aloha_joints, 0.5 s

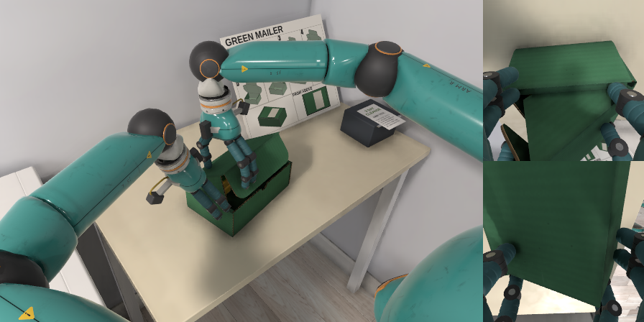R joints 120 34 -79 63 -77 97 43, 565 -27 122, -15 -3 -99, -97 -21 15, 98, tips 0 -57 146, 12 58 146, -12 58 146. L joints 105 55 -72 93 -81 65 63, 559 36 89, 7 -41 -91, 100 7 5, 88, tips 0 53 145, 12 -51 147, -12 -53 147. Torso joints 388. Base. Camera 108 308 617, 60 -49 -64, -62 -78 2
[1.840, 0.959, -1.265, 1.625, -1.416, 1.137, 1.101, 0.70, 0.000, 0.053, 0.145, 0.012, -0.051, 0.147, -0.012, -0.053, 0.147, 2.086, 0.589, -1.379, 1.100, -1.337, 1.690, 0.758, 0.78, 0.000, -0.057, 0.146, 0.012, 0.058, 0.146, -0.012, 0.058, 0.146, 0.388, 0.000, 0.000, 0.000]

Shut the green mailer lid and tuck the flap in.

[1.835, 0.946, -1.277, 1.622, -1.430, 1.132, 1.107, 0.72, 0.000, 0.054, 0.146, 0.012, -0.052, 0.147, -0.012, -0.057, 0.147, 2.079, 0.550, -1.387, 1.014, -1.351, 1.685, 0.706, 0.66, 0.000, -0.057, 0.146, 0.012, 0.054, 0.147, -0.012, 0.053, 0.147, 0.387, 0.000, 0.000, 0.000]
